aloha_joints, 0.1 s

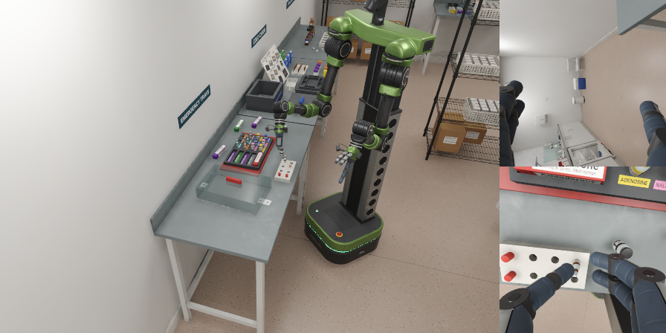R joints -7 7 107 29 -87 135, 526 -114 130, -1 -1 -100, -54 -84 1, 18, tips 0 -18 145, 12 17 146, -12 17 147. L joints 25 0 135 -1 -104 -2, 528 431 317, 86 40 -33, -31 -11 -94, 126, tips 0 75 145, 12 -74 147, -12 -74 147. Torso joints 736. Base. Camera 1481 1421 1364, -35 -71 -61, -89 45 -2
[0.436, -0.007, 2.361, -0.018, -1.812, -0.028, 1.00, 0.000, 0.075, 0.145, 0.012, -0.074, 0.147, -0.012, -0.074, 0.147, -0.119, 0.119, 1.871, 0.511, -1.517, 2.358, 0.14, 0.000, -0.018, 0.145, 0.012, 0.017, 0.146, -0.012, 0.017, 0.147, 0.736, 0.000, 0.000, 0.000]

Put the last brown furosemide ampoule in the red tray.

[0.436, -0.006, 2.360, -0.017, -1.812, -0.028, 1.00, 0.000, 0.075, 0.145, 0.012, -0.074, 0.147, -0.012, -0.074, 0.147, -0.205, 0.054, 1.883, 0.482, -1.423, 2.400, 0.14, 0.000, -0.018, 0.145, 0.012, 0.017, 0.146, -0.012, 0.018, 0.147, 0.736, 0.000, 0.000, 0.000]
